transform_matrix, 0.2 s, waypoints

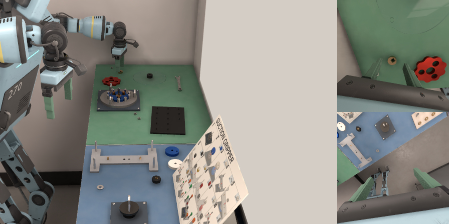R 436 -345 390, 0 0 -100, 0 -100 0, 110. L 261 708 35, -1 1 -100, -1 -100 -1, 58. Base. Camera 987 -1413 1047, -18 85 -50, 97 23 4
right matrix: 1.000 0.000 -0.001 0.436 0.000 -1.000 0.000 -0.345 -0.001 0.000 -1.000 0.390; gripper: 0.110
left matrix: 1.000 -0.007 -0.006 0.261 -0.007 -1.000 0.011 0.708 -0.006 -0.011 -1.000 0.035; gripper: 0.058
base: 0.000 0.000 0.000

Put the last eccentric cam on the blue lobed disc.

left matrix: 1.000 -0.007 -0.006 0.263 -0.007 -1.000 0.011 0.707 -0.006 -0.011 -1.000 0.034
